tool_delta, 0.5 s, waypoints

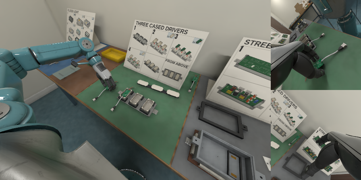R 315 77 191, 0 100 0, 56 0 83, 96, tips 15 -12 123, 21 106 124, 4 106 125. L -157 389 378, 3 100 -3, -79 4 61, 38, tips 15 -21 125, 21 -73 125, 4 -73 126. Base. Camera 410, 0 74 67, 100 0 0

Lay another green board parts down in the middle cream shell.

R500500500 L500500500500500500485t500493500i500509500m500508500 B500500500
